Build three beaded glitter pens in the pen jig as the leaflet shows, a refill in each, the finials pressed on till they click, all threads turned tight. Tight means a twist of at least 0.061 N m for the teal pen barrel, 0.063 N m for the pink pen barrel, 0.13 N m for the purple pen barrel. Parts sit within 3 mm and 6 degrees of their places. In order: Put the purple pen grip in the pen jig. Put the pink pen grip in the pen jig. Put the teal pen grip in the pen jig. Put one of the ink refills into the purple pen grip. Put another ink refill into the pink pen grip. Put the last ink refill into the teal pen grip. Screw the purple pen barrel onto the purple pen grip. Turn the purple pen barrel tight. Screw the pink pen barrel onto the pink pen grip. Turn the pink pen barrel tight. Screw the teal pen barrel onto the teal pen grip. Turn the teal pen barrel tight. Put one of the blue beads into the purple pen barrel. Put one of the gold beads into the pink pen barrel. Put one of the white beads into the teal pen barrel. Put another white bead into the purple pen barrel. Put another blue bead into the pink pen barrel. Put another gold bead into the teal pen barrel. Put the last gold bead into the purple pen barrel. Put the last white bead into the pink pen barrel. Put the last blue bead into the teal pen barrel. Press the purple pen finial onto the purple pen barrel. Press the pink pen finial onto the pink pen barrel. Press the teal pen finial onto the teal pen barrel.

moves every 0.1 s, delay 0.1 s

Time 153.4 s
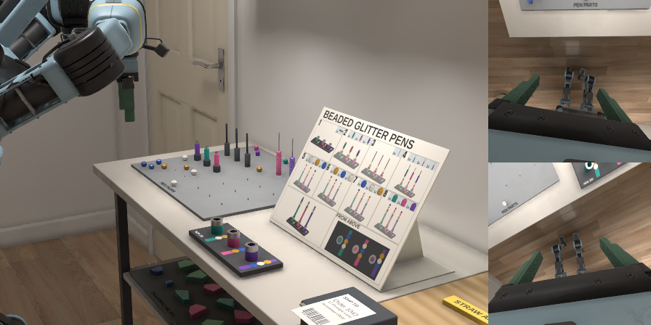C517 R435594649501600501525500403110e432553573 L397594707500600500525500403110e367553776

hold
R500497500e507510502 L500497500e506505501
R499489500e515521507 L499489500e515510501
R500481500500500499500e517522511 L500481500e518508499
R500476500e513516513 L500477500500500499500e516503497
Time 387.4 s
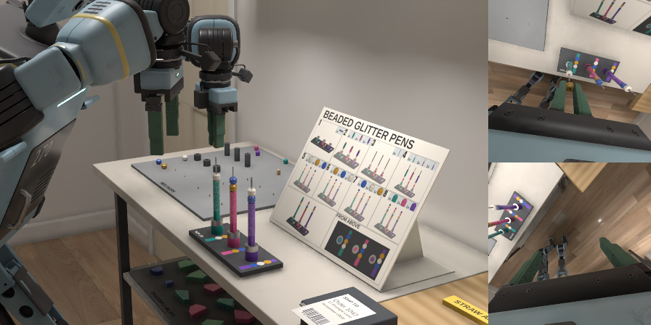C517 R466582546501600500488501401110e415556494 L485610634500600500547500412015e472562709

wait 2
L500500501
hold
L500500501
hold
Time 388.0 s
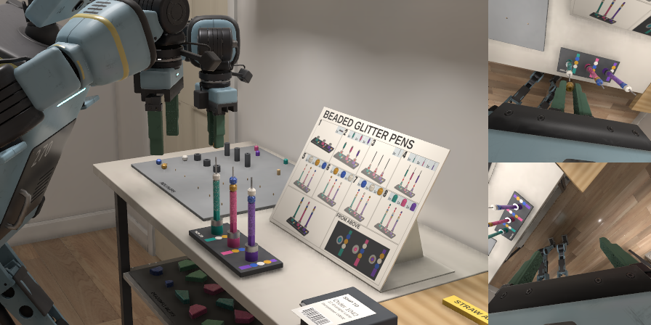C517 R466582546501600500488501401110e415556494 L485610634500600500547500412015e472562710

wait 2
L499506499e500499499
L498512498
L499514499
L500514500
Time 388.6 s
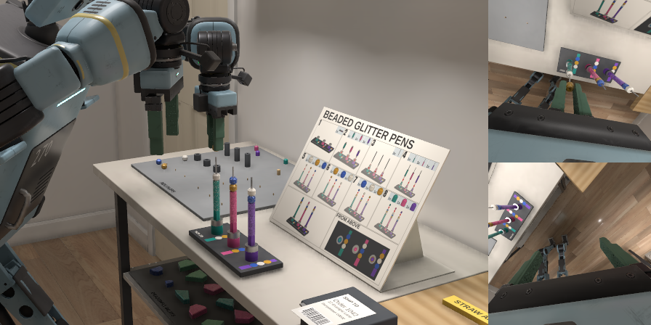C517 R466582546501600500488501401110e415556494 L484613634500600500547500412015e473563710

L500515500
L500519500
L500521500
L500520500
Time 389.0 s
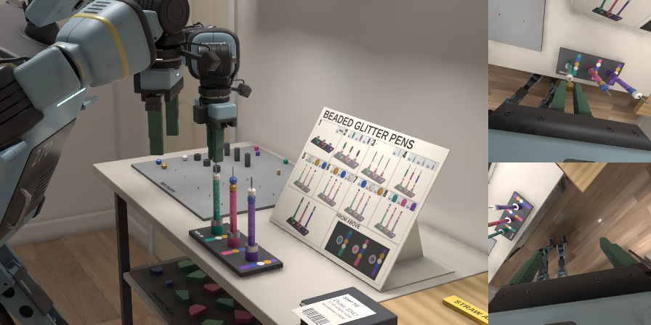C517 R466582546501600500488501401110e415556494 L484620634500600500547500412015e473567710

L500512500
hold
hold
L500500500500500500513
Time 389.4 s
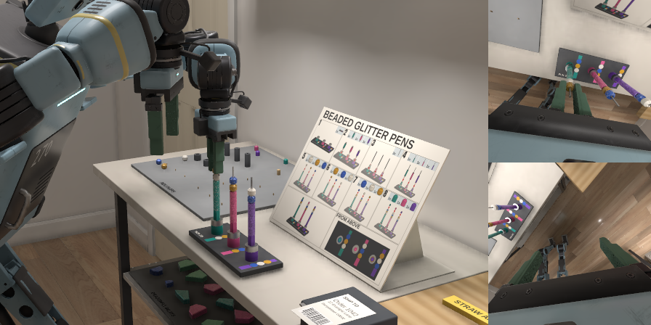C517 R466582546501600500488501401110e415556494 L484624634500600500547500412015e473569710

hold
hold
hold
L500494500
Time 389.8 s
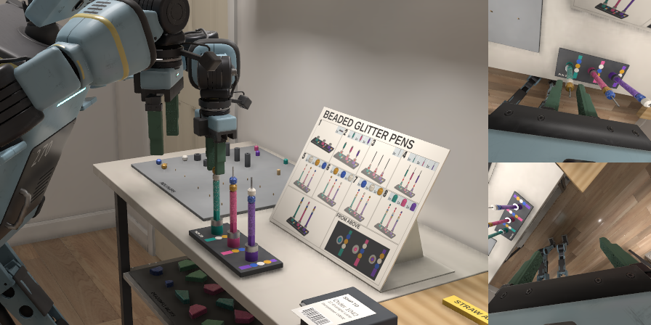C517 R466582546501600500488501401110e415556494 L484624634500600500547500412028e473569710

L500483500
L499472505
L496468515500500500503e493481515
L493478529
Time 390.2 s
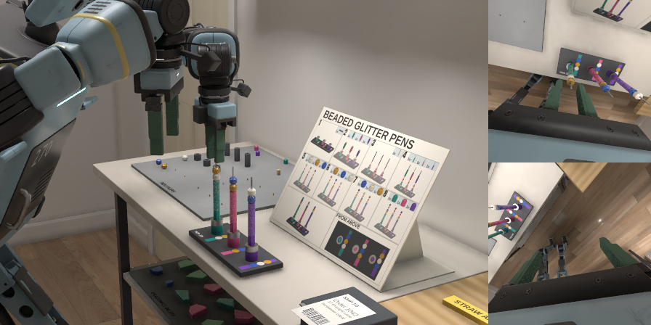C517 R466582546501600501488501401110e415556494 L483614637500600500547500412031e472564713

L490497541
L489512549
L489517551
L488516551
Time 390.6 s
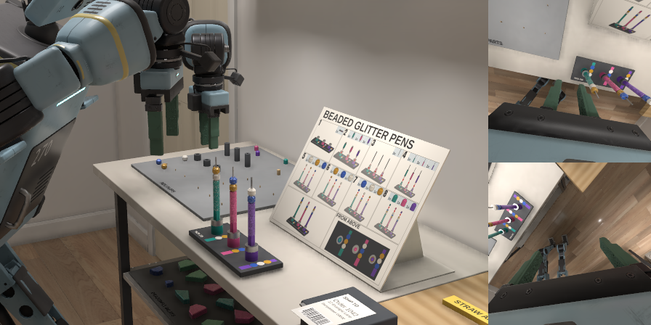C517 R466582546501600501488501401110e415556494 L479616656500600499547499412031e465566732

L488516550e470510547
L488516550e466507544
L488516550e463510541
L488516550
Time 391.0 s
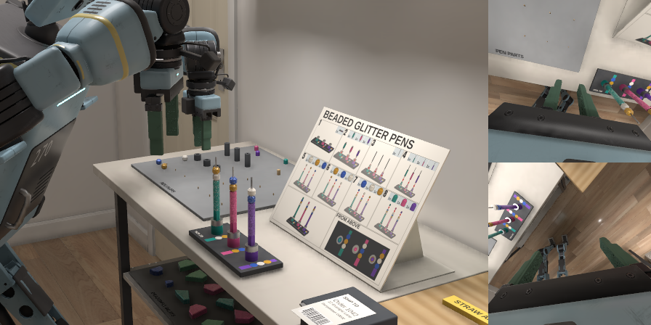C517 R466582546501600501488501401110e415556494 L474623677500600499547499412031e450571751

L488516551501500500500
L488515551
L487516550
L486516549
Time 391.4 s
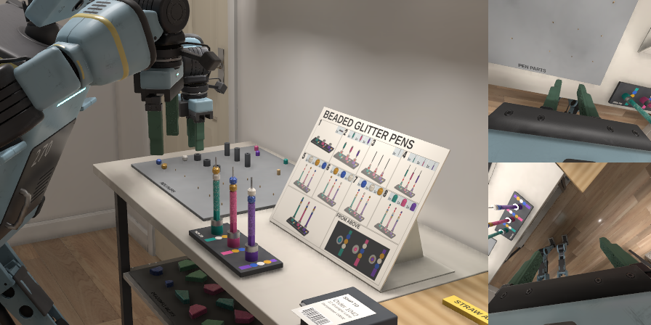C517 R466582546501600501488501401110e415556494 L468630699500600500547500412031e429576766

L485516549
L483516549
L481516549
L480516548
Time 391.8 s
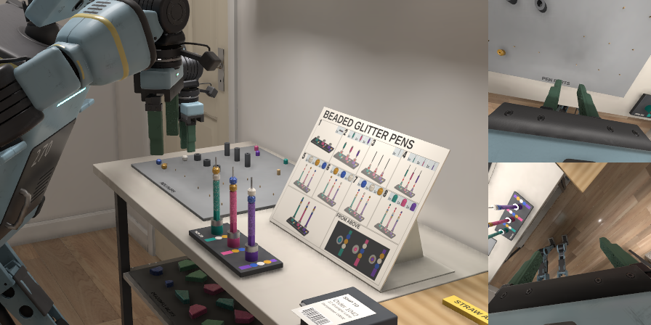C517 R466582546501600501488501401110e415556494 L461637720500600500547500412031e405579773

L479516547e446504504
L478516547e448505500
L477516546e450502497
L477515546e455500494
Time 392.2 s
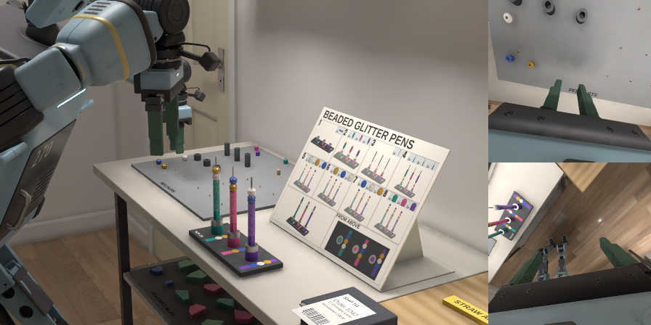C517 R466582546501600501488501401110e415556494 L451644740500600499547499412031e382580773

L476516545501499500500e459499492
L480516538e467498493
L486517526e483500495
L493514514
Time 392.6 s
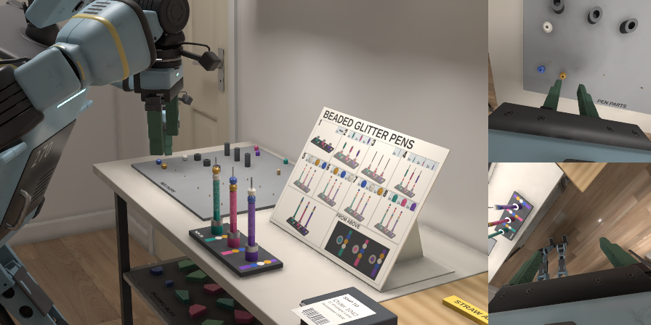C517 R466582546501600501488501401110e415556494 L443651755500600500547500412031e369580771

L497508505
L500501501
hold
hold
hold
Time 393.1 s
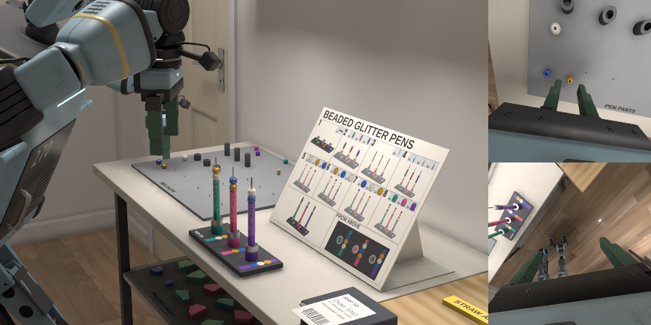C517 R466582546501600500488501401110e415556494 L442653757500600500547500412031e368580770

hold
L501500499
hold
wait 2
L500509500
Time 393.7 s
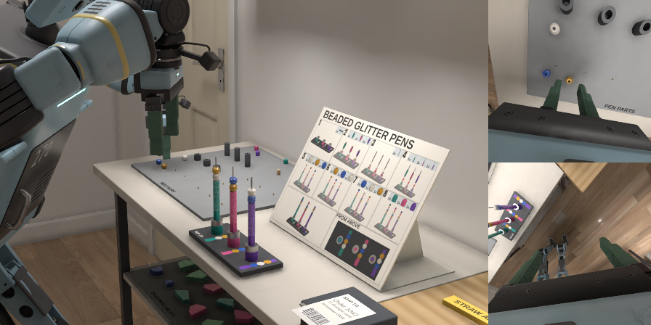C517 R466582546501600500488501401110e415556494 L442653757500600500547500412031e368580770

L500517501
L500518501
L500515500
L500509500
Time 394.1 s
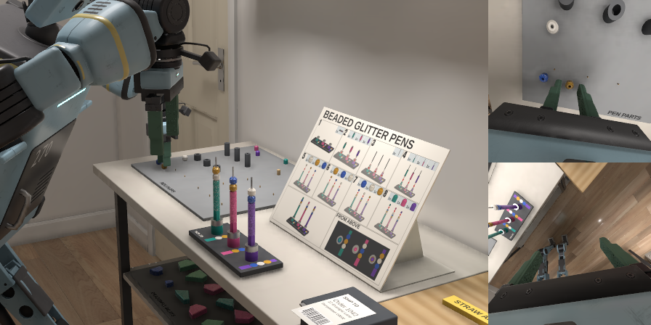C517 R466582546501600500488501401110e415556494 L442659757500600500548500412031e371579771

hold
L500500500
L500500500500501500482
hold
L500500500500500500500
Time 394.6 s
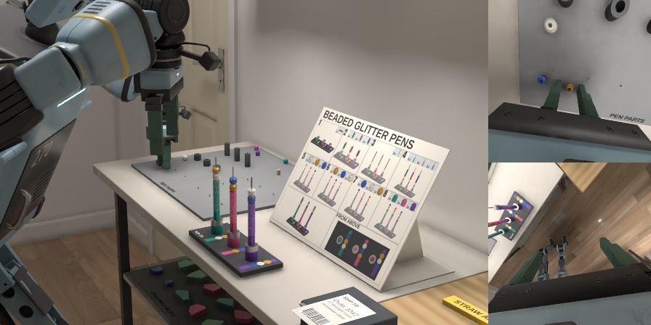C517 R466582546501600500488501401110e415556494 L442660757500600500547500412016e371579771

hold
L501499499
L503491494
L507482487e503503501
L514479474e515505503
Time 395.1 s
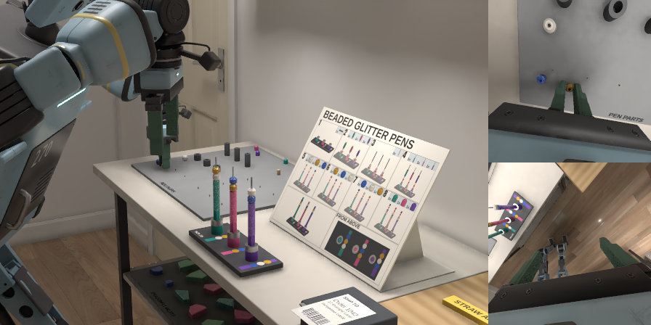C517 R466582546501600500488501401110e415556494 L443658755500600500547500412015e372580771

L521480461
L523481454
L524480454
L524481454
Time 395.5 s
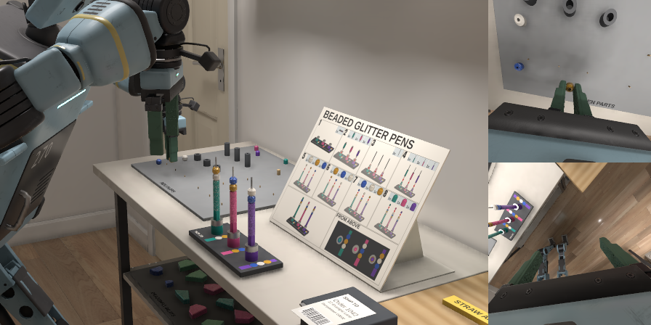C517 R466582546501600500488501401110e416556495 L452649739500600501547500412015e387580774

L523482453
L522482453499500500500
L521481453
L520480452e556493488
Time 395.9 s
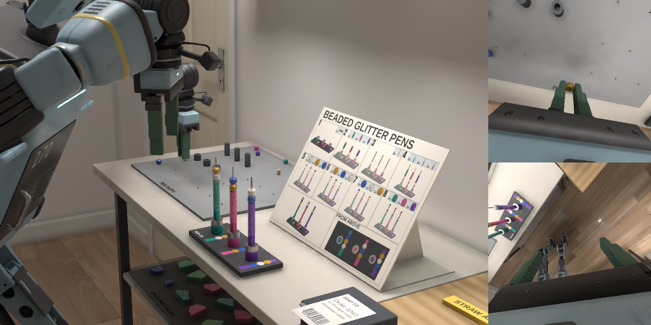C517 R466582546501600500488501401110e416556495 L461641719500600500547500412015e410580772

L519481452e556490483
L518481452e554488479
L516482451
L516481451
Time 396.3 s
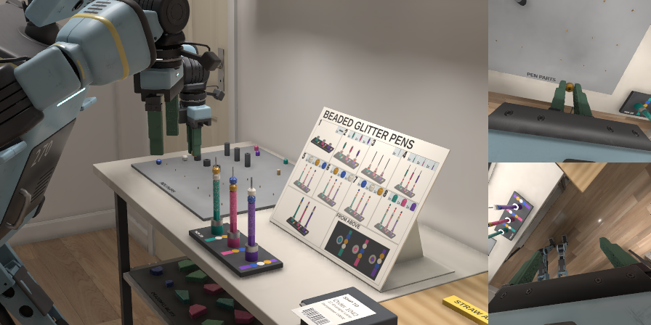C517 R466582546501600500488500401110e415556494 L470633699500600500547500412015e434575763

L516481451
L516481451
L516481451e540485461
L516481451e536484459
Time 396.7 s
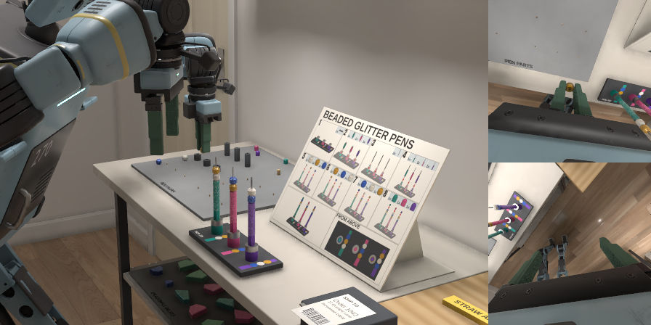C517 R466582546501600500488501401110e415556494 L477625678500600500547500412015e453570748

L516481451e532486458
L515482451e528486457
L516480451
L516481451
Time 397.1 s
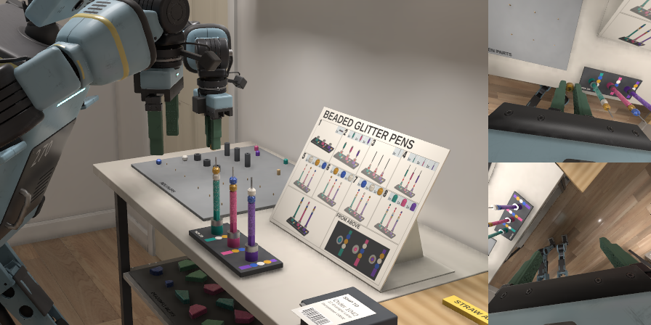C517 R466582546501600500488501401110e415556494 L484617657500600500547500412015e466564728

L516481451
L515481452499500500500
L515481452
L516482451e507488449
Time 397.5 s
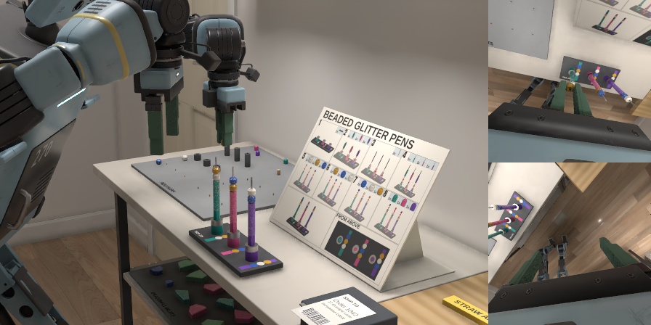C517 R466582546501600500488501401110e415556494 L490608636500600500547500412015e472560707

L516482451e504488446
L516481451e500489446
L516482452
L515486453
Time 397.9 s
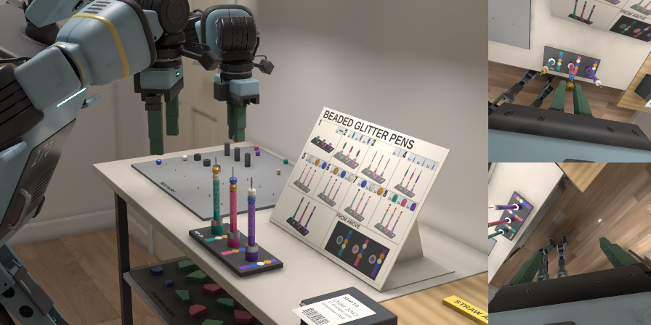C517 R466582546501600500488501401110e415555494 L498600615500600500547500412015e473555684

L514494456
L511510470
L506525485
L503530496
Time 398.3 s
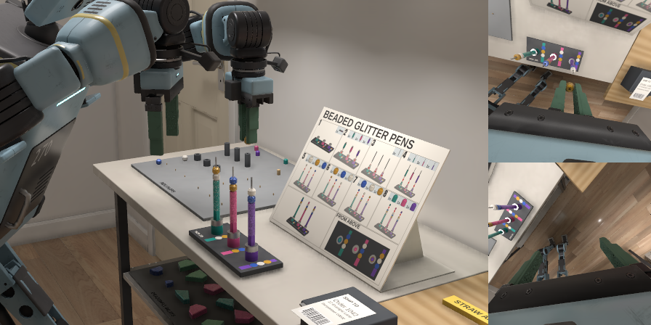C517 R466582545501600501488501401110e415556494 L503601599500600500547500412015e471558668

L501525500
L501515501
hold
hold
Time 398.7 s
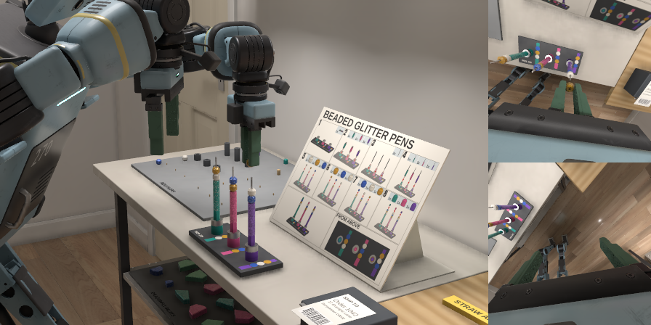C517 R466582546501600500488501401110e415556494 L503609599500600500547500412015e472562669

hold
L501507500e500499500
L502514500
L501516500
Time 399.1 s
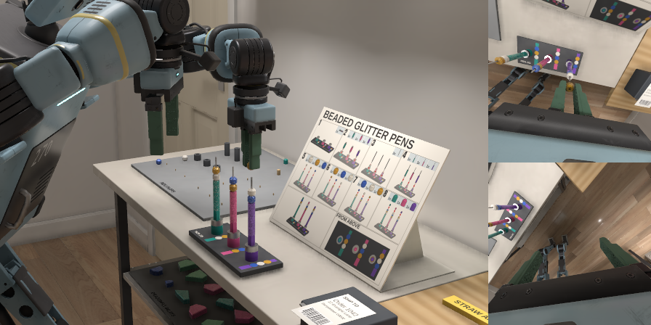C517 R466582546501600500488501401110e415556494 L503612599500600500547500412015e472562669

L500514500
L500516500
L500518500
L500513500
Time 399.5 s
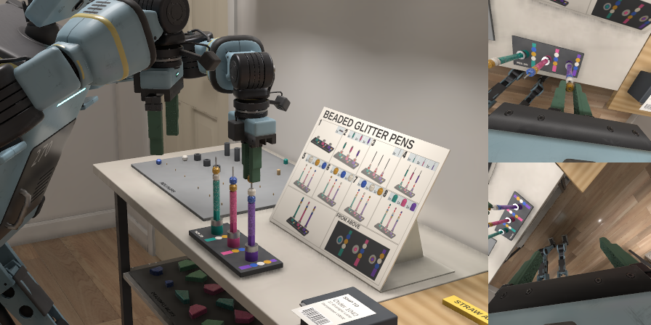C517 R466582546501600500488501401110e415556494 L503619599500600500547500412015e473566669

hold
hold
hold
L500500500500500500513
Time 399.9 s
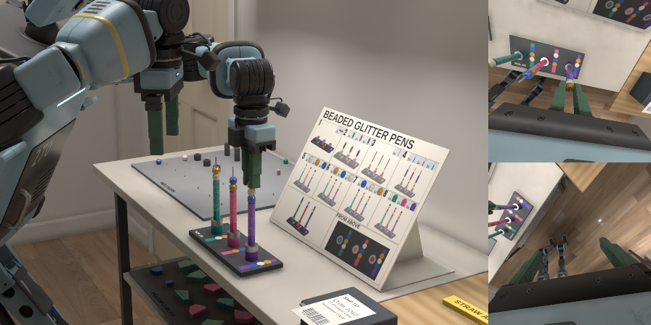C517 R466582546501600500488501401110e415556494 L503620599500600500547500412015e473567669

hold
hold
hold
L500494500
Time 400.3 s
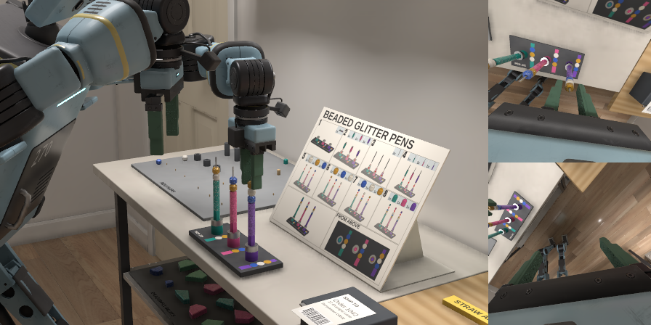C517 R466582546501600500488501401110e415556494 L503620599500600500547500412028e473567669

L500483500
L499469503
L498459510
Re500500500 L495464523e500478523
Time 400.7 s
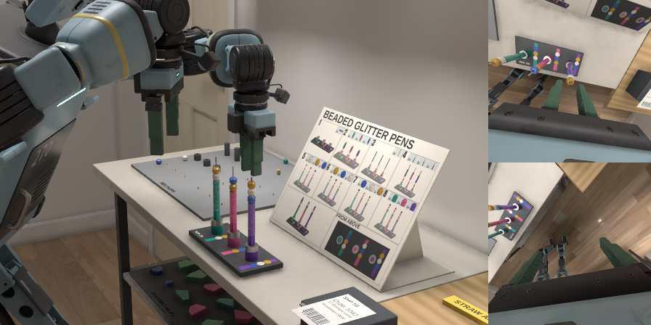C517 R466582546501600501488501401110e415556494 L503609600501600500547500412028e472561671

L490486539e505487544
L487505550
L487513554
L486514554
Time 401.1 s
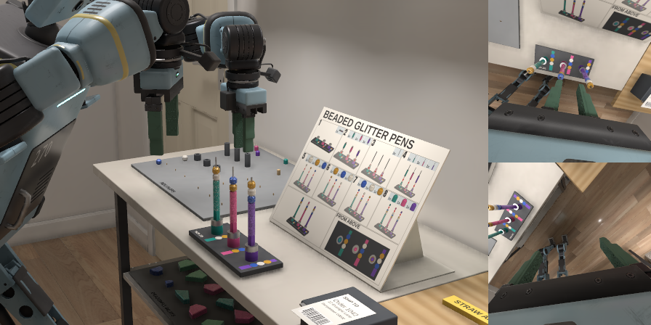C517 R466582546501600501488501401110e415556494 L498607619501600500547499412028e474559692

L486515554e496507556
L486516554e491506555
L486516554
L486515553
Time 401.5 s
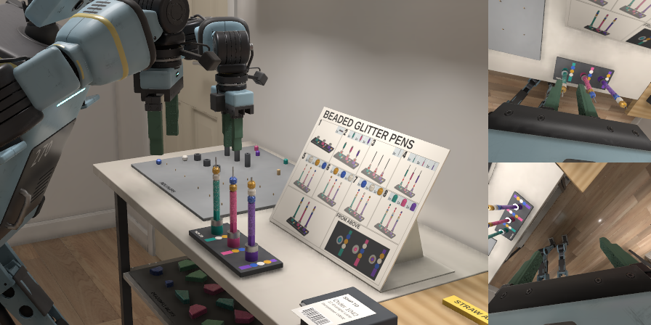C517 R466582546501600501488501401110e415555494 L492613642501600499547499412028e470562717

L486514553
L486514553
L486515554e472508548
L486515554
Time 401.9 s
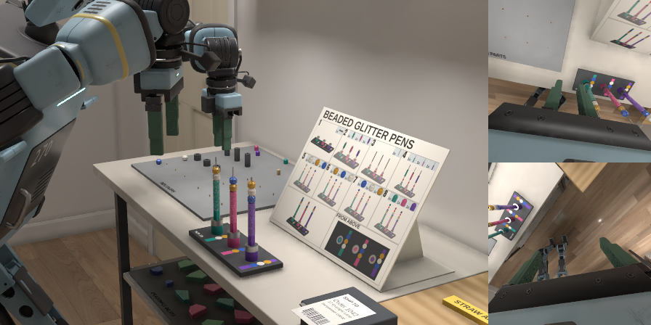C517 R466582546501600501488501401110e415555494 L486620665500600499547499412028e460567738

L487514553
L487515553
L486514553
L486514553501500500500
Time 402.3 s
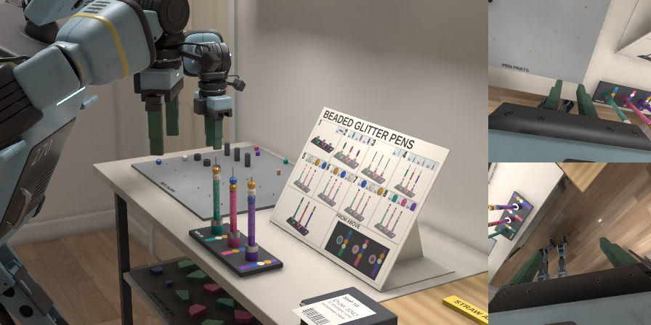C517 R466582546501600501488501401110e415555494 L480626688500600499547499412028e444572756

L486514553
L487514554
L487514554
L486514553
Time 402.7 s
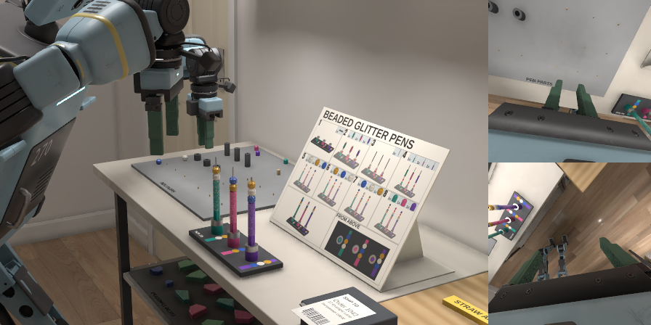C517 R466582546501600501488501401110e415555494 L474632711500600500547500412028e422577769

L486514553
L486514553
L486514554e455507507
Re501503500 L486514554e458508504
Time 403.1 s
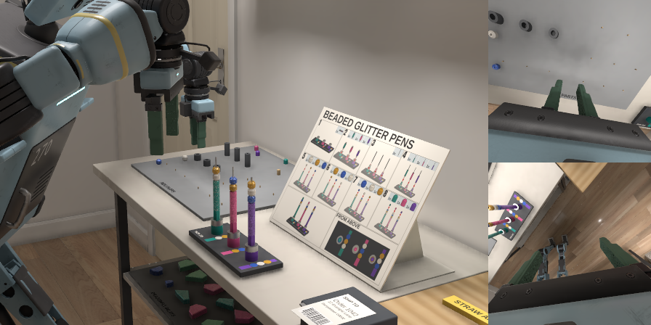C517 R466582546501600501488501401110e415556494 L467638734500600500547500412028e402579774

L486514553e462506503
L487513553e467504501
L486515553
L486515553
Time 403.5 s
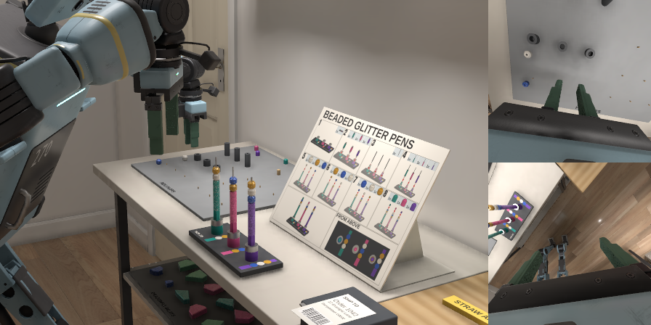C517 R466582546501600501488501401110e415556494 L461644756500600499547499412028e387581774

L486514553
L488515547501500500500e486503499
L492516533
L496514518
